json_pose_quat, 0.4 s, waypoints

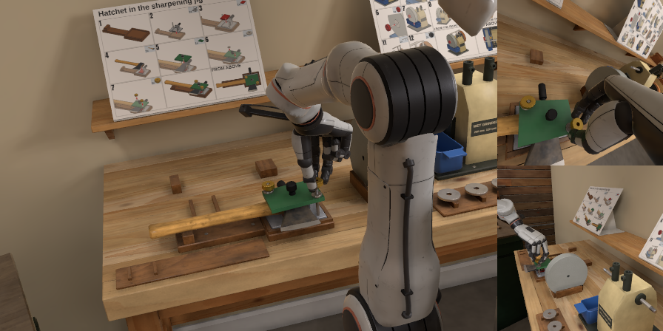R 167 -481 125, 0 1 -100, -35 -94 0, 20, tips 22 45 177, 34 86 178, 8 86 178, -14 61 80, -31 60 72. Base. Camera 142 664 743, 13 -88 -45, -99 -10 -10
{"arm": {"position": [0.167, -0.481, 0.125], "rotation": [0.003, -0.984, 0.178, 0.003], "gripper": 0.020, "thumb": [0.022, 0.045, 0.177], "index": [0.034, 0.086, 0.178], "middle": [0.008, 0.086, 0.178], "ring": [-0.014, 0.061, 0.080], "little": [-0.031, 0.060, 0.072]}, "base": [0.000, 0.000, 0.000]}

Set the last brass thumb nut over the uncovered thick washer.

{"arm": {"position": [0.167, -0.482, 0.115], "rotation": [0.003, -0.984, 0.178, 0.002], "gripper": 0.005, "thumb": [0.023, 0.060, 0.173], "index": [0.033, 0.079, 0.176], "middle": [0.008, 0.079, 0.175], "ring": [-0.014, 0.061, 0.079]}}
